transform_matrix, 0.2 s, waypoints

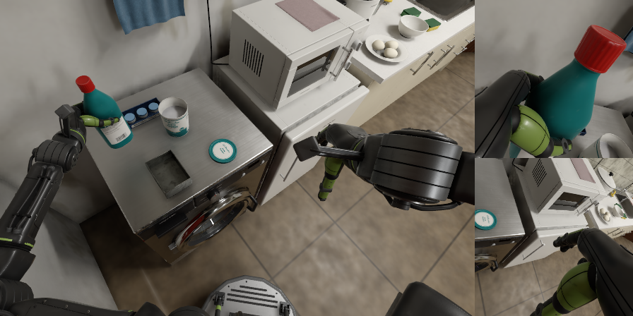R 361 26 413, 0 0 -100, 100 0 0, 96, tips 15 -12 123, 23 106 124, 6 106 125, -10 40 66, -21 39 60. L 546 595 223, 76 -41 -51, -48 -88 0, 62, tips 14 -8 124, 20 -84 125, 3 -86 125, -13 -86 122, -28 -103 103. Camera 111 189 812, 51 0 -86, 13 -99 8
right matrix: 0.001 1.000 -0.002 0.361 1.000 -0.001 -0.001 0.026 -0.001 -0.002 -1.000 0.413; gripper: 0.096; thumb: 0.015 -0.012 0.123; index: 0.023 0.106 0.124; middle: 0.006 0.106 0.125; ring: -0.010 0.040 0.066; little: -0.021 0.039 0.060
left matrix: 0.444 -0.478 0.757 0.546 -0.244 -0.878 -0.411 0.595 0.862 -0.002 -0.507 0.223; gripper: 0.062; thumb: 0.014 -0.008 0.124; index: 0.020 -0.084 0.125; middle: 0.003 -0.086 0.125; ring: -0.013 -0.086 0.122; little: -0.028 -0.103 0.103

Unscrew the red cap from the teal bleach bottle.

right matrix: 0.001 1.000 0.000 0.360 1.000 -0.001 0.001 0.026 0.001 0.000 -1.000 0.413; middle: 0.005 0.106 0.125; ring: -0.010 0.040 0.067
left matrix: 0.398 -0.609 0.686 0.545 -0.307 -0.793 -0.526 0.540 0.864 -0.001 -0.503 0.230; gripper: 0.047; thumb: 0.017 -0.046 0.116; index: 0.020 -0.063 0.122; middle: 0.004 -0.072 0.123; ring: -0.013 -0.081 0.122
